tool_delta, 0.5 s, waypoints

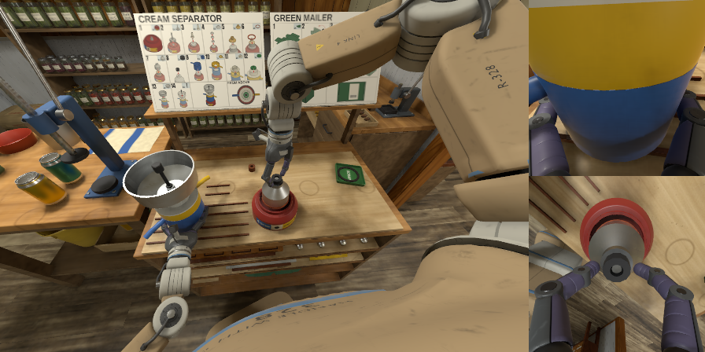R 39 404 369, 0 100 0, 66 0 75, 41, tips 0 -29 146, 0 28 147. L -281 553 328, -25 18 95, 97 0 26, 126, tips 0 73 146, 0 -72 146. Base. Head -24 47. Camera 605, 0 73 68, 100 0 0

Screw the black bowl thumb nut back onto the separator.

R500500500499500524474t500509500i500491500 L500500500500500500487t500454504i500569498 B500500500
